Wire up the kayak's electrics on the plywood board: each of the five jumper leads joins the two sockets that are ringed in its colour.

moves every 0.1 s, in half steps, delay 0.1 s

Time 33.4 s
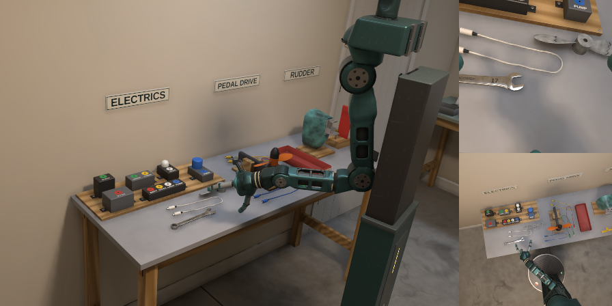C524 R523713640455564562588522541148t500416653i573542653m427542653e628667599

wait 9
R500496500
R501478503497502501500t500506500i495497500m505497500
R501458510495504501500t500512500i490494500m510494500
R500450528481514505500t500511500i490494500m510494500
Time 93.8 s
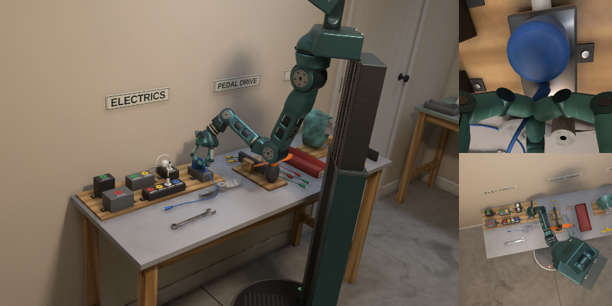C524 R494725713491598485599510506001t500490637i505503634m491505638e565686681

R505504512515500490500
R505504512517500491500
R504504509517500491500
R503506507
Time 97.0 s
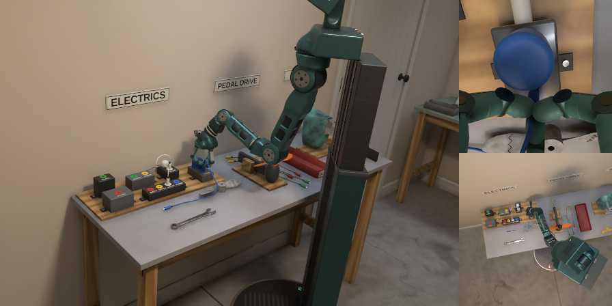C524 R495726716498600500600502506008t500487635i509505634m489507636e565687679

R501496498t500495501
R499484497m498501500
R498470499
R497452493
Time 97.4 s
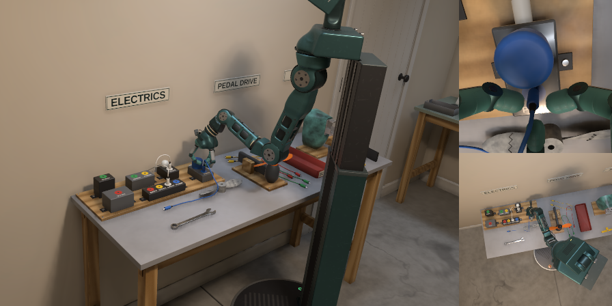C524 R495725716498600501600502506024t500479637i518510636m482510636e565687679

R494440483502498501500
R486446457504486509500
R479460434503472518500
R474482419500464523500
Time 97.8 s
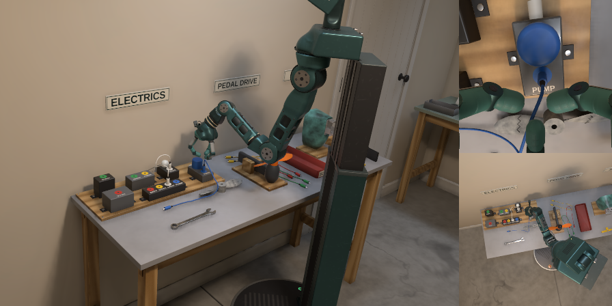C524 R493713709493600502599507514024t500479637i518510636m482510636e564687678

R471500415497460524500
R471514415493460524500
R470520417490462524500
R467526418487466525500
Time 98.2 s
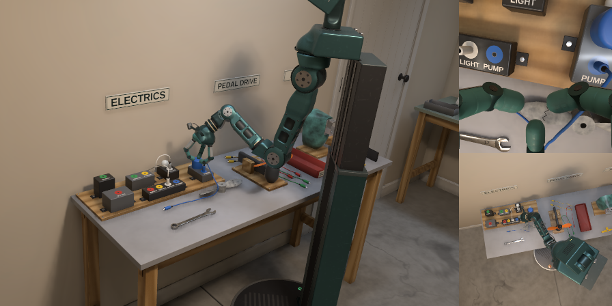C524 R487712693477597497590522538024t500479637i518510636m482510636e569688674

R468530416486468527500
R468532416485472526500
R467536415482478522500
R465540419483482518500
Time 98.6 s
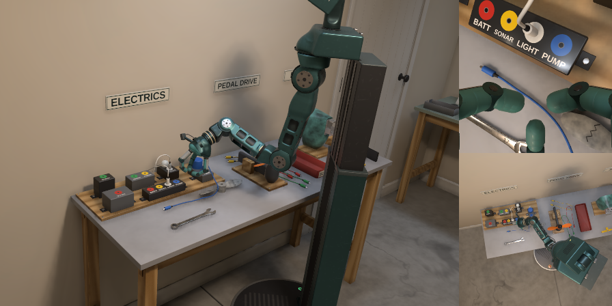C524 R480718675463591481573542554024t500479637i518510636m482510636e573689670

R464546423484484511500
R467546438488488505500
R473542456493492500500
R480534472496496500500
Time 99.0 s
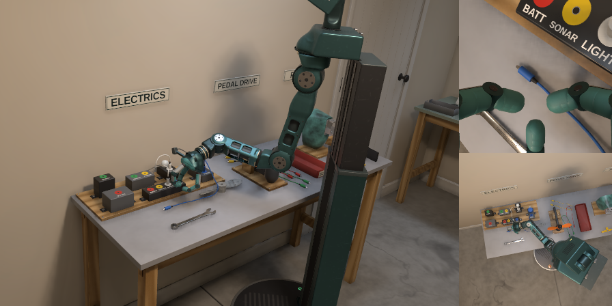C524 R472728657459584466562554557024t500479637i518510636m482510636e569689669

R486526485497498498500
R492514493498500499500
hold
hold
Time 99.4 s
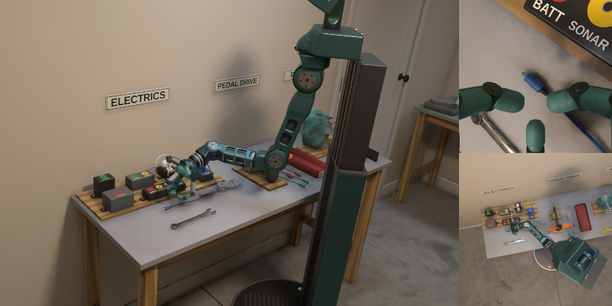C524 R469733654460584464562554557024t500479637i518510636m482510636e567688669

hold
R488518488
R478538475
R478540478
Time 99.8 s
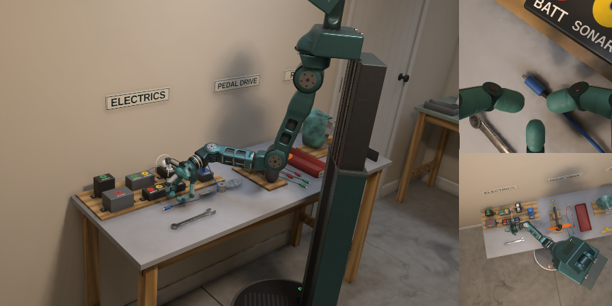C524 R468736652460584463562554557024t500479637i518510636m482510636e566688669

R488530488
R495520497500502500500
R498512499
R500506500
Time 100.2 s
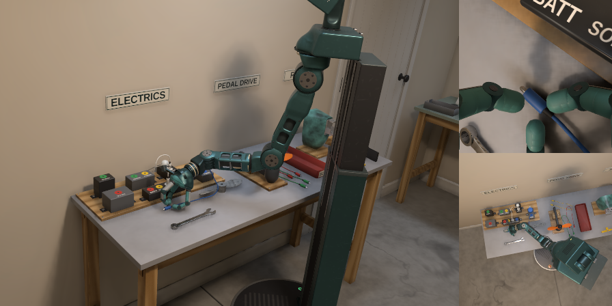C524 R465742649460584464562554556024t500479637i518510636m482510636e562687669

Rt500504499i498499500m502499500
R500506500t500506499i496498500m504498500
R500510500t500505500m504498500
R500508500t500504500i496498500m504498500
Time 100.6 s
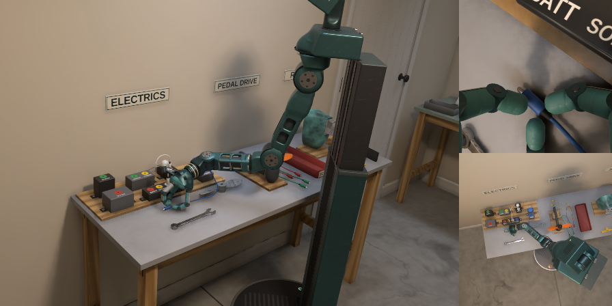C524 R465743649460584464562554556018t500484636i516509636m485509636e562687669

Rt500503500i496498500m504498500
Rt500504500i496498500m504498500
Rt500499500i496498500m504498500
Rt500501499i496498497m504498497
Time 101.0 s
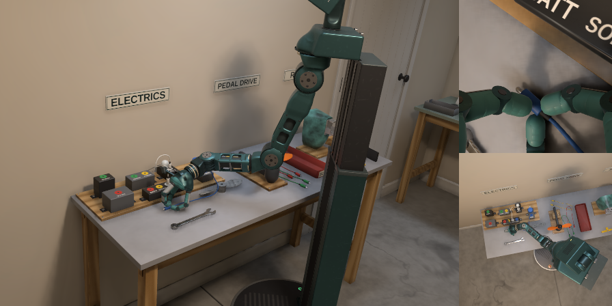C524 R465743649459584464562554556011t500488636i513507637m488507637e562687669

Ri495497496m505497496
Rt500504499
R500500500t500503499
R500486500i496497497m504498497
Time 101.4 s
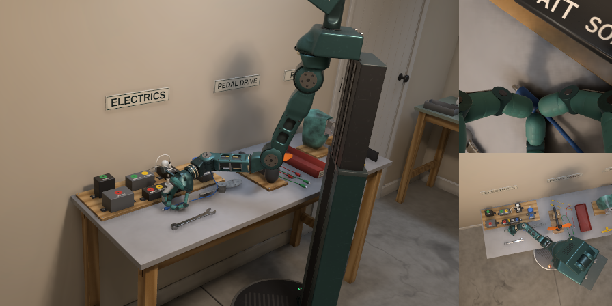C524 R465743649459584464562554556007t500488635i511506636m490506636e562687669

R500472500i495497496
R500468500t500502500i494497496m505497497
R500474500t500503498m506497496
R500476500t500504498i494496496m507496496
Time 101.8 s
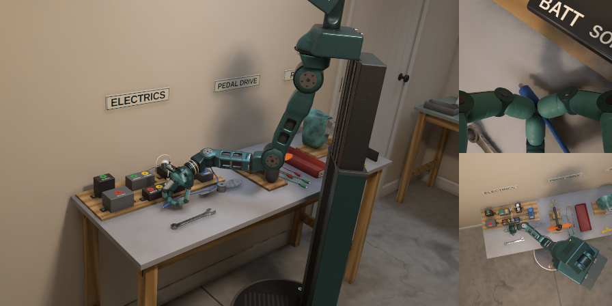C524 R465738650459584464562554556005t500490635i510506635m490506635e564687669

R500478500t500504498i492496495m508496495
R500486500t500503499i492495494m508495494
Rt500503499i491495493m509495493
Rt500503499i490494493m510494493
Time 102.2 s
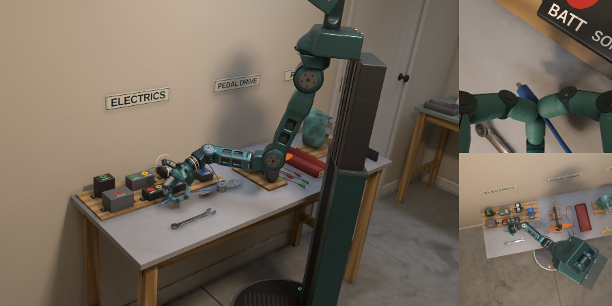C524 R465735649460584464562554556002t500494633i510506636m491505636e564687669

Ri489494492m511494492
Rt500504498
Rt500505497i488493490m512493490
Ri487492490m513492490
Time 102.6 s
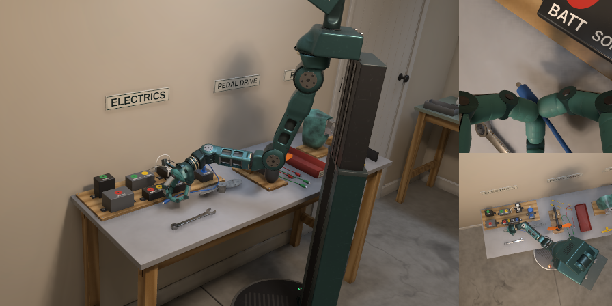C524 R465735649460584464562554556002t500494633i509505636m491505636e564687669

Rt500505497i486492489m514492489
Rt500506496m514492488
Rt500507496i485491487m515491487
hold
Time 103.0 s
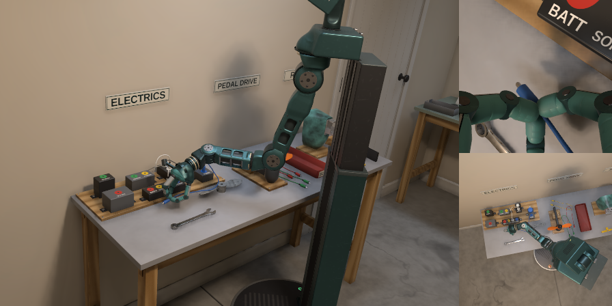C524 R465735649460584464562554556001t500494633i509505637m491505637e564687669

Rt500508495i483490486m517490486
hold
Ri482490484m518490484
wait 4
R500472500502496501500
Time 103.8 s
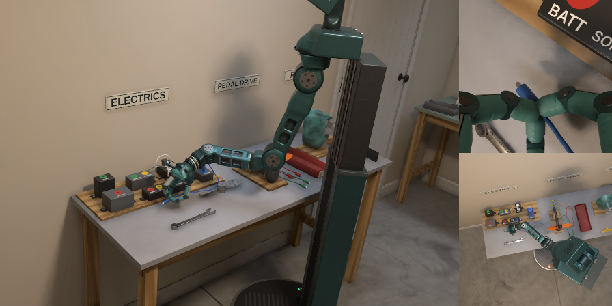C524 R465735649459584464562554556001t500495633i509505637m491505637e564687669

R501444505505494503500t500507496i485491487m515491487
R503422518512496500500t500505497i487492489m513492489
R507414535517498494500t500504498i488493491m512493491
R507420555524504484500t500503498i489494491m511494491
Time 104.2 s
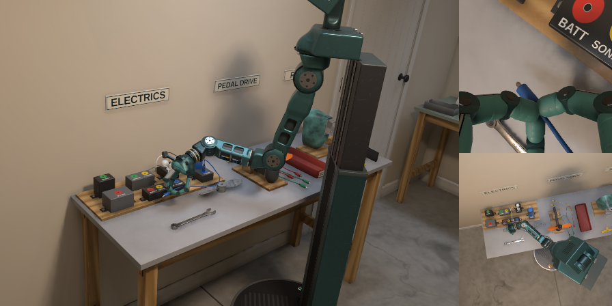C524 R465724651460585466560552560001t500495634i509505637m491505637e564688669

R509434571528514472500i490494492m510494492
R511450576528524465500t500503499i491495493m510494493
R509464575523530460500t500502499m509495493
R508476572520536458500
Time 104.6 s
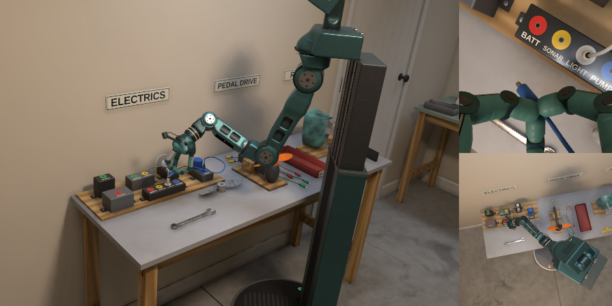C524 R468710666473595486573529562001t500495634i509505638m491505638e556685671

R509484571517540459500
R508502565516542458500i492495494m508495494
R505520559513542459500t500502499
R503538539509534466500
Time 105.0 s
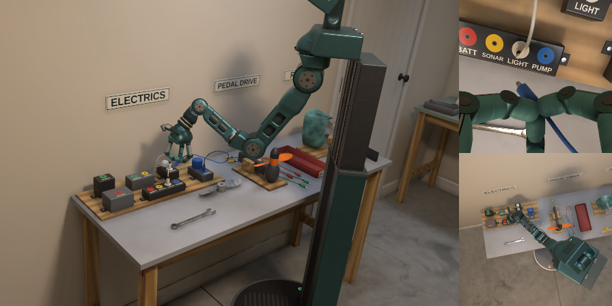C524 R471707681502600502592497539001t500494634i509505638m491505638e543679674

R501546522506524474500
R500542507503512483500
R499532502501504494500
R501520498
